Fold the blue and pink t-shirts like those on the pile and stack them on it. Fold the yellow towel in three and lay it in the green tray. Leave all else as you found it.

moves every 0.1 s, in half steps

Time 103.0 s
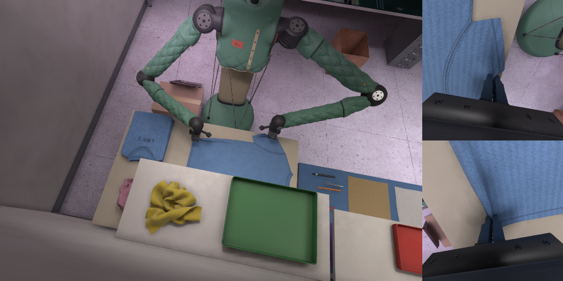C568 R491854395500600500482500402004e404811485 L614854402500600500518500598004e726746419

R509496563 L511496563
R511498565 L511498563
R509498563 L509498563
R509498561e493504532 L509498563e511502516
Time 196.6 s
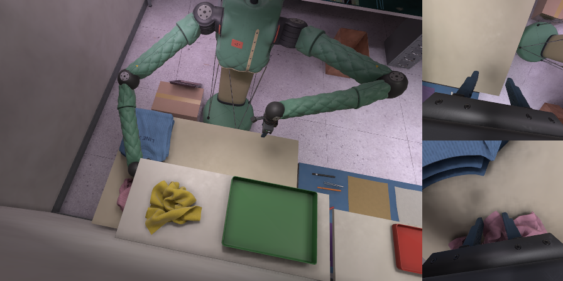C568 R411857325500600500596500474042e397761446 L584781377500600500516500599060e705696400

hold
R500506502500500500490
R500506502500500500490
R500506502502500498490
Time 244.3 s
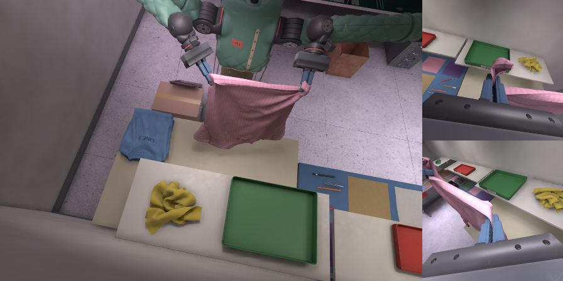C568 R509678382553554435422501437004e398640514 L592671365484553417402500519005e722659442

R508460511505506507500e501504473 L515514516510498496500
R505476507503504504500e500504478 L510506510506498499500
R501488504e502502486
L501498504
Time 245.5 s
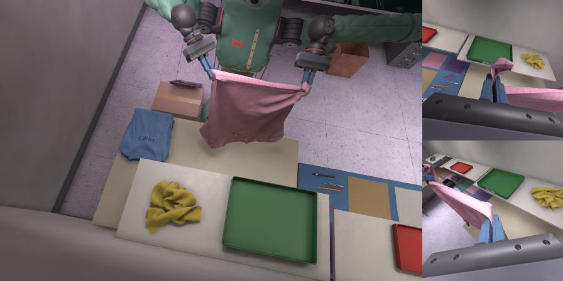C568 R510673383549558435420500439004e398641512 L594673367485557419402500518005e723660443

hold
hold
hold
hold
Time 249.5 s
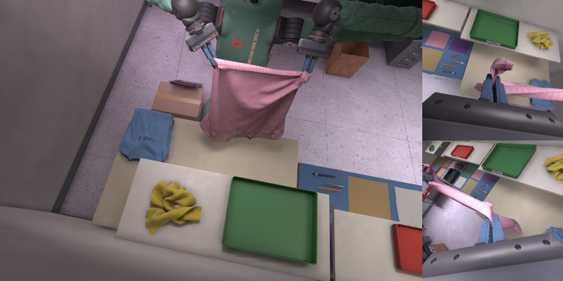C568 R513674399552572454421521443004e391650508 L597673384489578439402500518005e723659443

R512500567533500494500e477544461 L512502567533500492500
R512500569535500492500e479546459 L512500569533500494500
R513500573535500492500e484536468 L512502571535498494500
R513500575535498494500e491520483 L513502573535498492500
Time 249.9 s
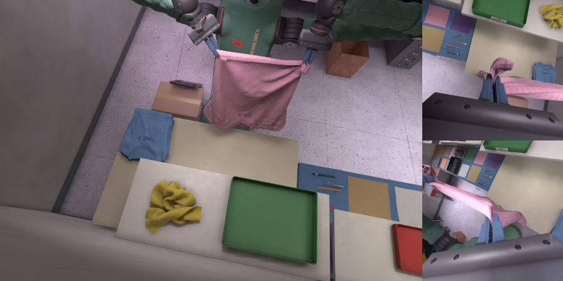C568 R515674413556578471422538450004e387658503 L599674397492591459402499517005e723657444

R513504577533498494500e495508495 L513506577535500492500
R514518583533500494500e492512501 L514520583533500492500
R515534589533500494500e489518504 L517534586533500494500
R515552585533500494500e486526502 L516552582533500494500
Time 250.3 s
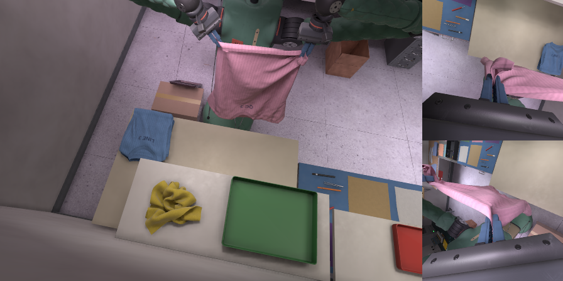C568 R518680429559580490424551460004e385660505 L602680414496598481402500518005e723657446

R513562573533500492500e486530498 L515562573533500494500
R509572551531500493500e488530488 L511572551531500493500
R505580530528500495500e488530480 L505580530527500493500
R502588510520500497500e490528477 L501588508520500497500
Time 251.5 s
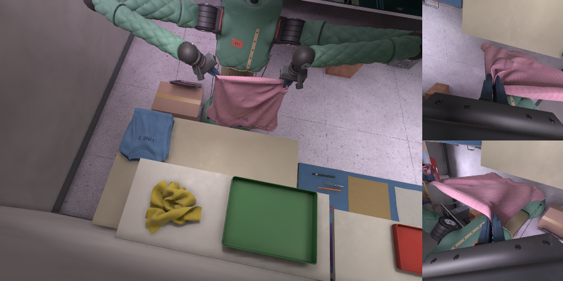C568 R518734430563577511427564475004e379678493 L602734414501600508402500517005e726674433

R491582459496502501500 L493584459e488526464
R491582463e507514456 L494584465494502501500e484526464
R493586469496500503500 L494588468e485530462
R496588474494500503500 L496590474494500501500e485530462
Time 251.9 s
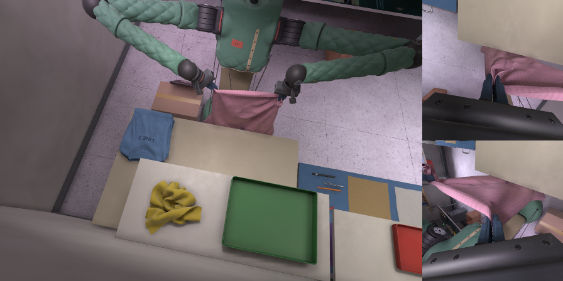C568 R517752422563577510427563474004e380682486 L601752407501600506402500518005e724680426

R496590478 L496592478e488530464
R497592482496502501500 L497592482494500501500e486532464
R495594485496502501500 L499594482494500501500e484536464
R495592485494502501500 L497594484494500501500e481536463
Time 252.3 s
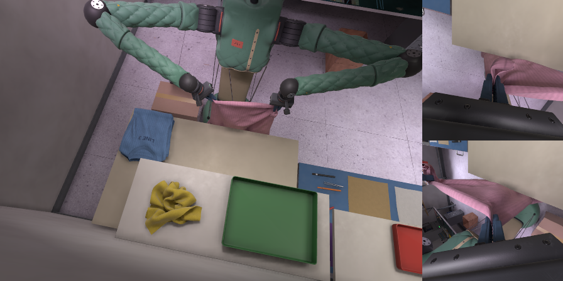C568 R516772418562578507426562472004e381686478 L600772402500600503402500518005e721686420

R496584487 L498586486e482534465
R497552492 L499554492496500501500
R498518498498500500500
hold
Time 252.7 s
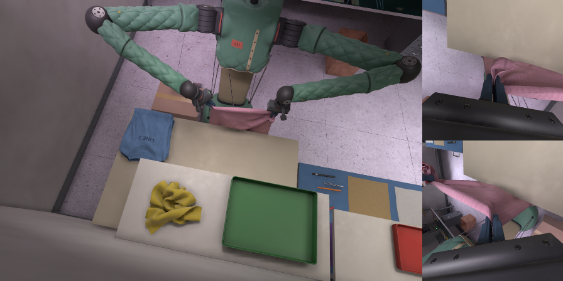C568 R516781416562578506426561471004e382690473 L600781401500600501402500517005e720691416

hold
hold
R500498500
R499518496e496530487 L499520496
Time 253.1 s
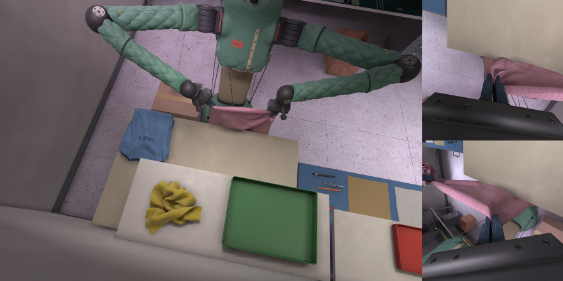C568 R516781416562578506426561471004e382690473 L600781401500600501402500518005e720691416

R498554488496500501500e496554474 L498554488496500501500
R495584483492502501500e496572468 L497582482492500501500
R495592481488502502500e495592472 L497592480486500502500
R495594481484502503500e496594476 L499594480484500501500
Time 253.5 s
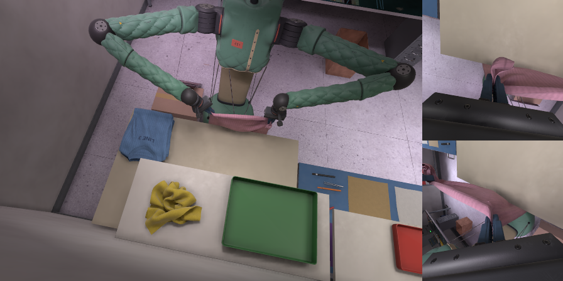C568 R515798412561579502425558468004e380703468 L599799397499600495402500518005e717697411

R495592481482500503500e503564471 L497590480484500503500
R496590476482500503500 L496590474482500503500
R495586470482500503500 L497588470480500503500
R493586463478502504500 L495586462478500504500
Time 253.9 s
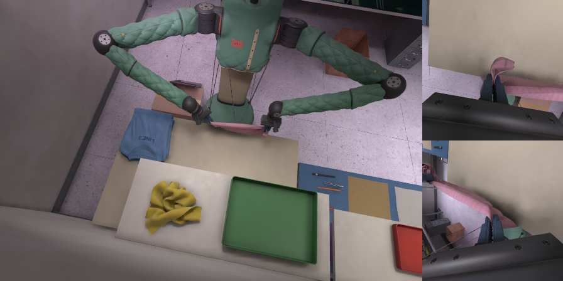C568 R514817406559580492424552461004e382714463 L598817391497599483402500518005e713706405

R492582453474502504500e517538460 L492582453474500504500
R488576443470500505500 L490576443470500505500e474556470
R487568437470500505500 L489570437470500505500e472552470
R488560431470502505500 L488562429470500505500e471554473
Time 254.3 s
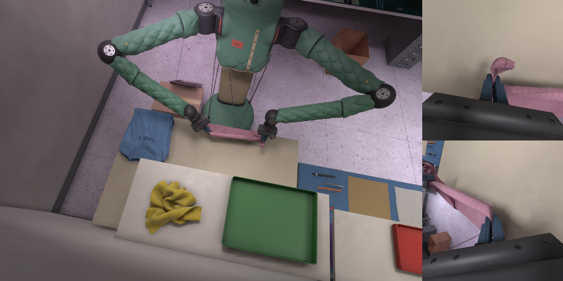C568 R512833394557579477423541452004e384723457 L596833379494593465402500518005e709717399

R485556424468502506500 L486556421468500506500e471556475
R483546416468500506500 L485544415468500506500
R482534410472500505500 L483534412472500505500e500586500
R482528406474502504500 L483530405474500504500e505596507
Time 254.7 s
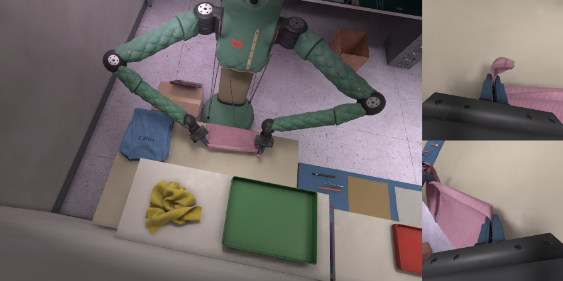C568 R508843376554575462422529445004e386736455 L592843361491585448402501518005e705730396

R483522403476502504500 L489526402474498504500
R483518403476502504500e523540472 L485516401474500504500
R481514404476500504500 L483512401476500504500
R479510404478500504500 L481510402478500504500
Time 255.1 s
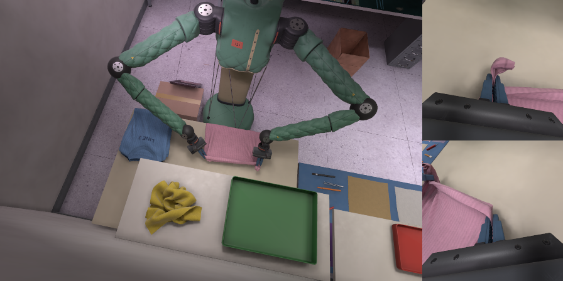C568 R505847356552570451421518441004e389744451 L589848341489575435402500518005e703740395

R481506402480500503500e530524462 L483508401480500503500
R481502402484502503500e536508451 L483504403484500503500
R483502403488502502500 L485502403488500502500
R482502406492502501500 L483500403492500501500
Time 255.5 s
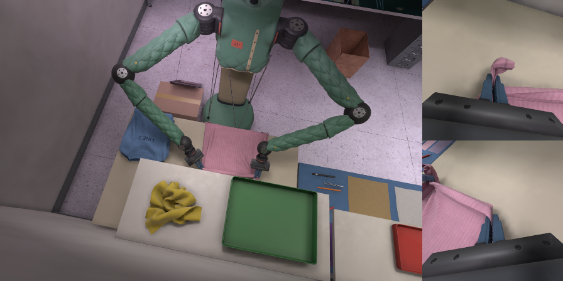C568 R501849336551566445421511440004e395746443 L585850321487569429402500518005e696744391

R482500406492500501500 L483498403494500501500
R482498406492500501500 L483498403492498501500e444508467
R482500408492502501500 L485498405492498501500e444510469
R482498408494502501500 L483496405494500501500e442510470
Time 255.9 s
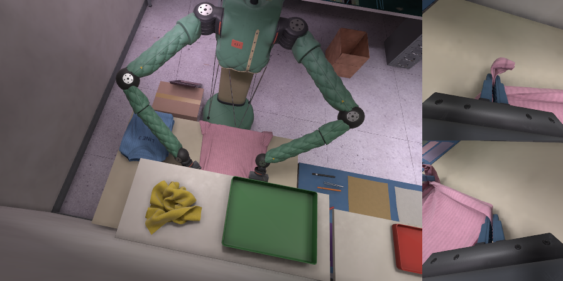C568 R498850316551563441420509440004e404742432 L581850301487566426402500518005e688744386

R482498408 L483498405494500501500e440510470
R482496408496500503500 L485496405
R484498407e608458410 L485496405
R484498407e615470415 L483494405
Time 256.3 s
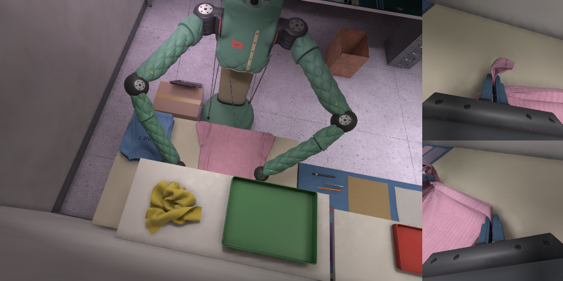C568 R494851296551562441421507439004e420732416 L578851281486564425402500518005e677745380

R482498408e625482415 L484498407
R484494420e608498434 L486496419
R487496437e585520453 L487496437
R490496463e554528472 L491494461
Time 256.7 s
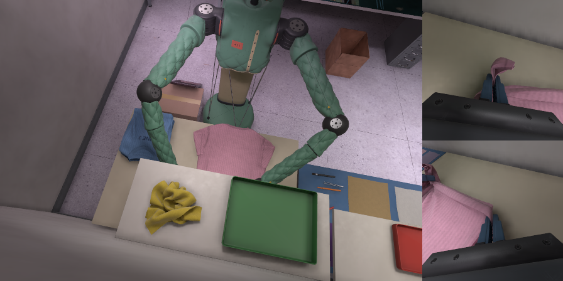C568 R491851280551563441421507439004e437728405 L575851265486564425402500518005e666745376

R494496487 L497494484
hold
hold
hold
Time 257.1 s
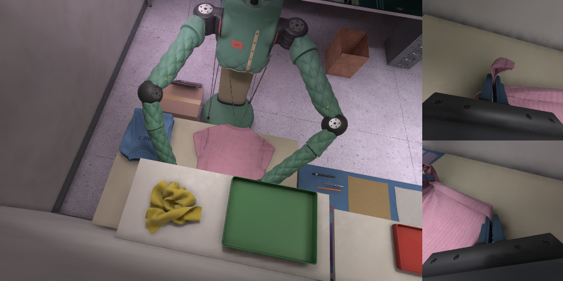C568 R491850279550563440421507440004e438729404 L575850264486564425402500518005e665745375

hold
hold
hold
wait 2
R497500494 L499500494
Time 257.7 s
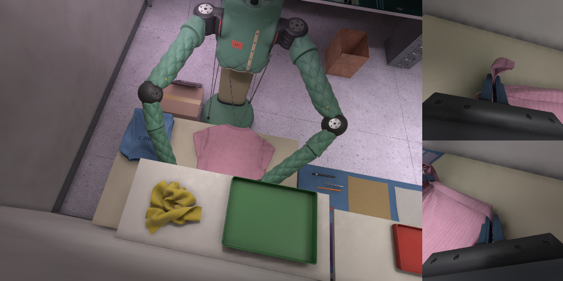C568 R491850279550563441421507440004e438729404 L575851264486564425402500518005e664745375

R495502485 L497502482
R495504472 L493504471
R494502465 L491504463
R491502461e559550478 L491504461
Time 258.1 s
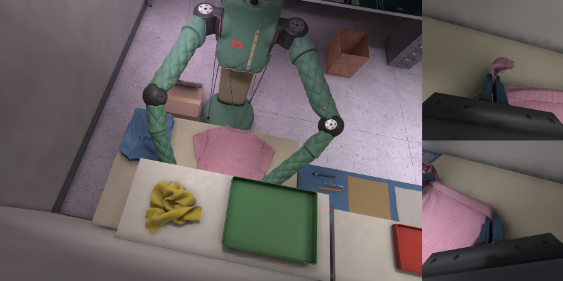C568 R490852274551563441421507440004e445731401 L573852258486564425402500518005e659746374

R491500461e555562478 L493502461
R491502469e550562483 L494500468
R494498479e546552486 L494500479
R494498491e537544490 L498500490
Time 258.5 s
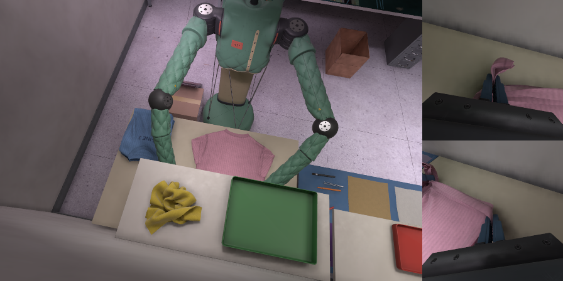C568 R489852266551563441421507440004e450737399 L572853251486564425402500518005e653747372

hold
hold
hold
hold
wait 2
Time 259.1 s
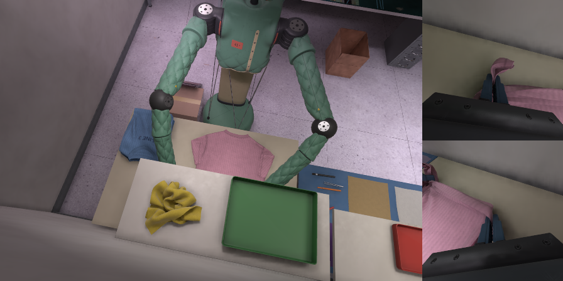C568 R489852266550563441421507440004e450738399 L572852251486564425402500518005e652747372

R496494501500500500526 L502498502500500500531
R491488497 L504494499
R487480496 L508488499
R482476499 L513482502
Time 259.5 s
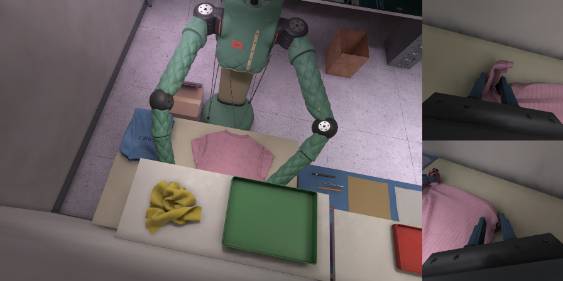C568 R487850265551563441421507440030e451737399 L573852250486564425402500518036e653747372

R478474504 L515474504
R477474508 L515470505
R475474508 L517470505
R473476509 L517470507
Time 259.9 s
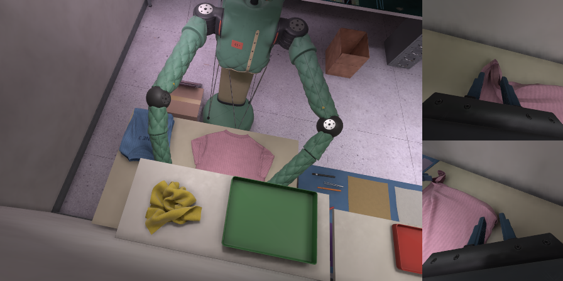C568 R484846265550563441421507440030e447732400 L576847250486564424402500518036e657743373

R477476508 L516470507504500499500
R479474510 L517470507508500497500
R482472511e502510502 L517472507511500496500
R480472514 L516472509512500498500e483480493
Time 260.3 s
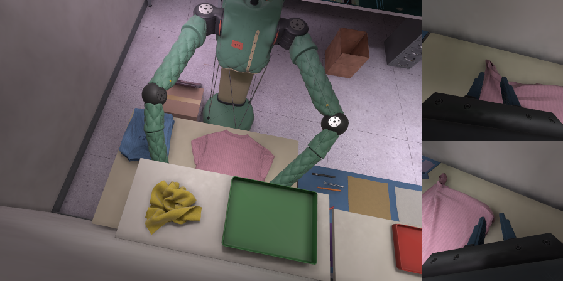C568 R479840266550563440420507440030e443728402 L580841251487568428402500518036e659736373

R481474518 L514472510512500498500e491498497
R485474517 L516476509512500498500
R486476515 L512480508510500498500
R492484512 L507484507506500499500
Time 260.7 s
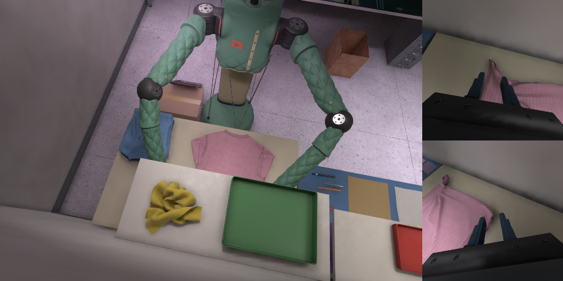C568 R476836269550563440420506440030e439723404 L583836252488573433402500518036e662732373

L503490506
hold
R499498504
hold
L501496506
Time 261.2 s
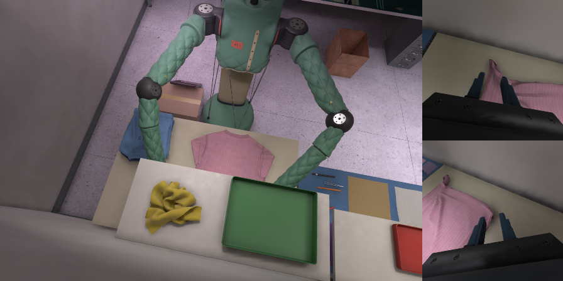C568 R476836269550563441421507440030e438722404 L583836252488574434402500518036e662731373

hold
R497496505
R495498505
hold
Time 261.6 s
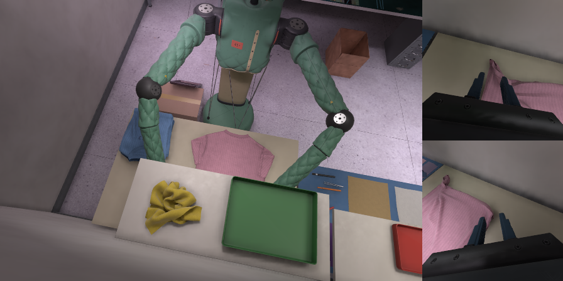C568 R475836270550563441421507440030e438722404 L583836252488574434402500518036e663730373

hold
hold
hold
Re517534491
Re508544497 Le477518494
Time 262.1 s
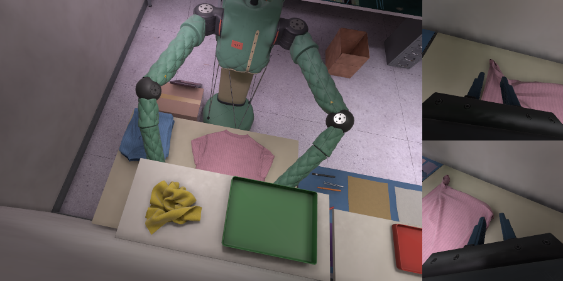C568 R476836270550563441421506440030e437723405 L583836252488574434402500518036e663731373

Re502548498 Le475516494
Re504546499
Re508548497
hold
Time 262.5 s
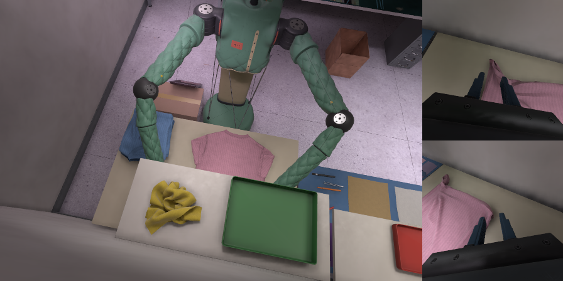C568 R475836270550563441421507440030e433727407 L583836252488574434402500518036e663731373

hold
hold
R504498501498506500508 L500500498500500500503
R506502499496514501500 L501500494
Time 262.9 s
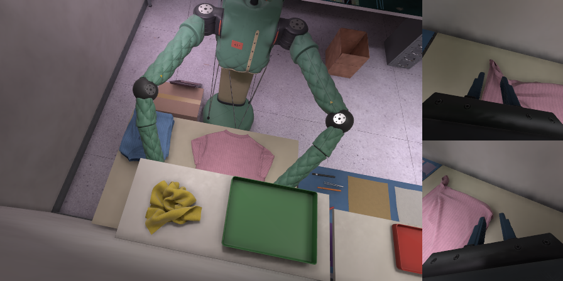C568 R476836269549562439419506442034e432727407 L583836252488574434402500518036e662731373

R508506497494522501500e520528488 L500502488
R510512496494526501500e520534488 L499504484498500500500
R511512496492528501500e515542493 L497506480496500501500
R512516498492528501500 L499508482
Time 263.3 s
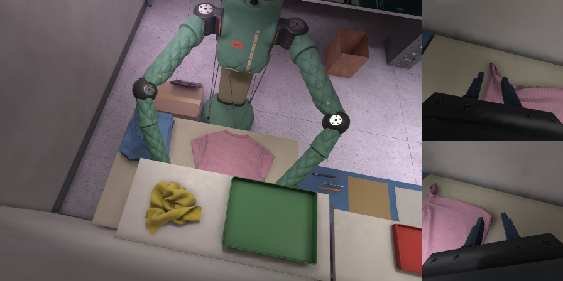C568 R478838268538560430411503455038e431730408 L583838248488573433402500518039e659733372

R510510496492530499500 L499502482496500501500
R512514500494530499500e498592511 L499506482
R514512498494530501500e499610518 L499506482
R514510498492530501500e510612512 L499504482496500501500
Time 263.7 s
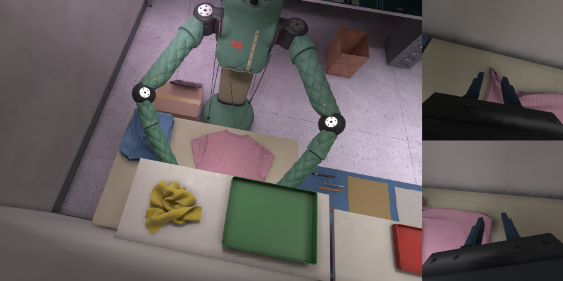C568 R481841266520557420403501477038e426745413 L582839243487572432402500518039e655736372

R512510498492530501500e522600508 L499506484
R514506498496528501500e534574498 L499508484
R516508499506526499500e547536480 L499508484
R516508497514522500500e560496459 L500508486502500500500
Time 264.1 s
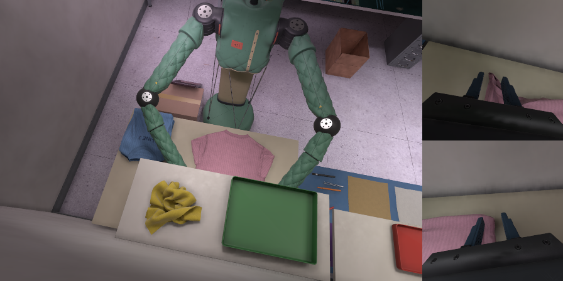C568 R483844266504558418400501496038e427758415 L582842238487571431402500518039e651738371

R515508495518520501500 L502508486504500497500
R519510495520520500500 L500506486504500497500
R515510493522522500500 L498508486504500499500
R517508493522520498500 L498506488504500499500
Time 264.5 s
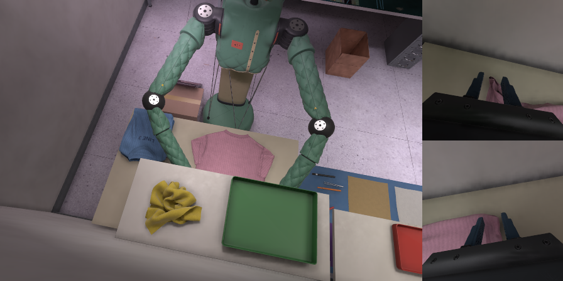C568 R486846264493569428401501511038e437754408 L582844234488574433402500518039e645741370

R513504496518516499500 L497504492
R510504498512512500500 L498502498502500500500
R504500501508508501500 L500498502
L499494504
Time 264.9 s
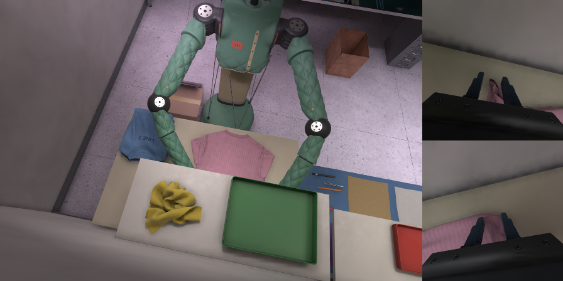C568 R488847263488575434402500518038e444752404 L582846233488575435402500518039e642744370

hold
hold
R498504502 L497500505
R496510501 L494508503
R496518501 L494518501
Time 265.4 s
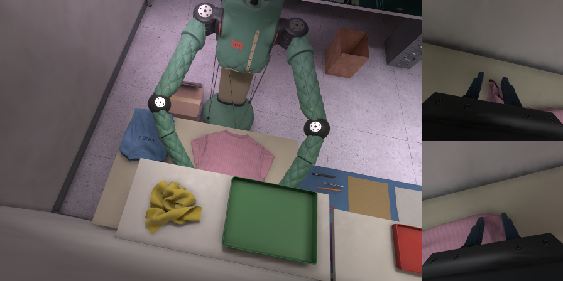C568 R488849262488575435402500518038e445753404 L582847232488575435402500518039e641745370

R494522499e541530489 L492524501
R496526499e545532488 L492528501
R496524499 L494524499
R496520501 L494518501
